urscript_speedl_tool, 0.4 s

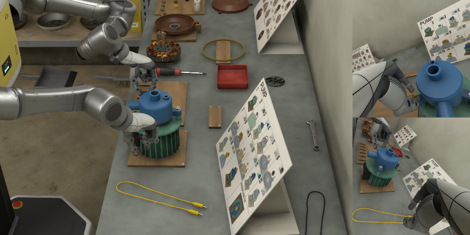R -140 1020 1252, 0 100 0, 75 0 66, 9, tips 16 32 134, 17 69 136, 7 47 81, -11 44 71. L -143 1056 1596, 5 99 -11, -93 1 -36, 9, tips 16 -32 134, 16 -68 135, 7 -47 80, -11 -44 71. Base. Camera 1246, -2 59 81, 100 4 0

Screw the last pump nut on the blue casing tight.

speedl(in_tool([0.000, 0.000, 0.000, 0.00, 0.00, 0.00]), a=5) # right
rq_move(232) # right
set_thumb([0.000, 0.000, 0.000]) # right
set_index([0.000, 0.000, 0.000]) # right
set_middle([0.000, 0.000, 0.000]) # right
set_ring([0.000, 0.000, 0.000]) # right
speedl(in_tool([-0.006, 0.004, 0.039, 0.00, 0.00, -0.02]), a=5) # left
rq_move(241) # left
set_thumb([-0.001, -0.005, 0.003]) # left
set_index([0.001, 0.007, 0.001]) # left
set_middle([0.000, 0.000, 0.003]) # left
set_ring([0.000, 0.000, 0.000]) # left
set_base([0.000, 0.000, 0.000])
